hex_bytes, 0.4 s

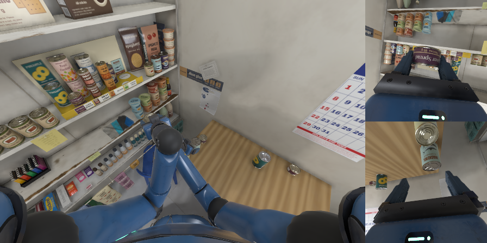R 56 720 427, 47 72 52, -74 0 67, 94. L -135 412 367, -44 47 77, -87 0 -50, 64. Base. Head 0 49. Camera 903, 0 75 66, 100 0 0

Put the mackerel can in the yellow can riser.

8748FE83283D7F984E0037F38037FC8008008006B0800800800800800
